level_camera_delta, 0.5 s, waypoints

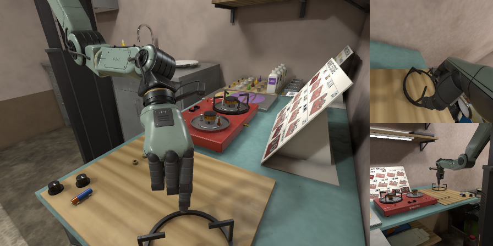R -21 270 275, 3 99 -14, 17 -15 -97, 37, tips 19 17 148, 19 94 150, 8 52 89, -13 48 80. Base. Camera 373, -2 43 90, 100 4 0

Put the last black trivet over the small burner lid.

R500533501500500500501t500500500i500500500m500500500r500500499 B500500500
